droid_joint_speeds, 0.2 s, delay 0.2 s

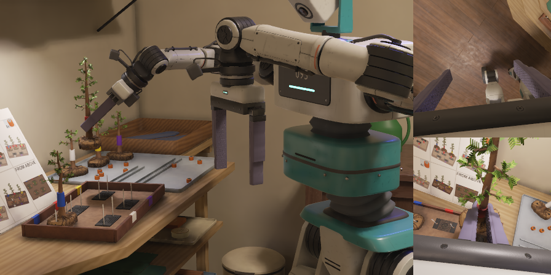R joints 31 91 -26 121 50 -73 68, 495 -517 219, 62 -39 -68, -53 -85 0, 15. L joints 106 42 -86 109 -74 99 -111, 408 165 231, 0 0 -100, 0 -100 0, 128. Torso joints 363. Base. Camera 1029 1283 559, -44 -88 -20, -89 45 -2

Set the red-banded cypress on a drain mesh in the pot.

[0.64, -1.11, -0.44, -0.33, -0.84, -1.11, 0.29, 0.92, 0.00, 0.00, 0.00, 0.00, 0.00, 0.00, 0.01, 0.00, 0.000, 0.000, 0.000, 0.00]
